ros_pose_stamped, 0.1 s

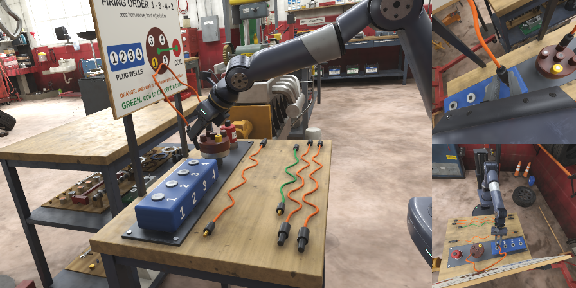R 721 -98 968, 66 -25 -71, -35 -94 0, 21. Camera 488 740 1221, 20 -93 -32, -98 -17 -10
pose: {position: {x: 0.7212, y: -0.0984, z: 0.9678}, orientation: {x: 0.910, y: -0.165, z: 0.373, w: 0.070}}
gripper: {position: 0.0205}

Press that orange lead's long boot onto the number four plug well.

pose: {position: {x: 0.7318, y: -0.1009, z: 0.9537}, orientation: {x: 0.909, y: -0.165, z: 0.377, w: 0.070}}
gripper: {position: 0.0003}
